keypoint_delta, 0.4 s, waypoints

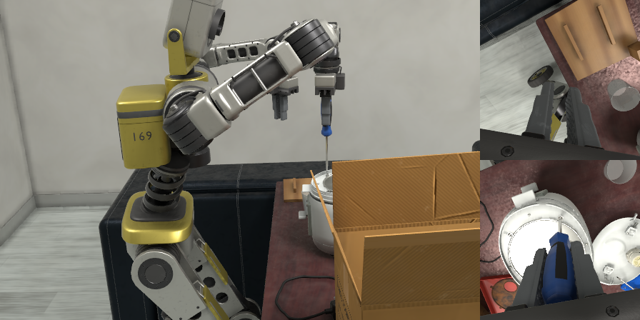R 184 493 1672, -3 100 -1, 20 1 98, 24. L 84 574 2014, -1 100 0, 72 0 -70, 15. Base. Camera 817, -2 33 94, 100 7 0

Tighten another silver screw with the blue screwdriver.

R500500497523501529480499473 L500500500 B500500500
